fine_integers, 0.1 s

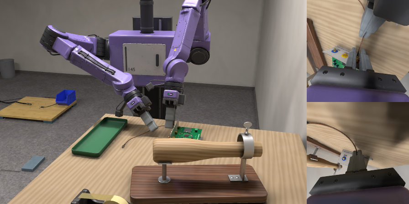R 479 100 30, 43 63 -64, -88 16 -44, 2. L 484 162 47, 41 -4 -91, -91 9 -41, 15. Camera 1478 275 511, -92 -16 -35, -17 99 -1
47860,10027,3034,-16183,16024,1869,175,48393,16170,4697,-18996,20939,-4506,1477

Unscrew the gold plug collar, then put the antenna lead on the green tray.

47881,10073,2992,-16173,16025,1871,269,48413,16264,4697,-19140,21103,-4222,1477
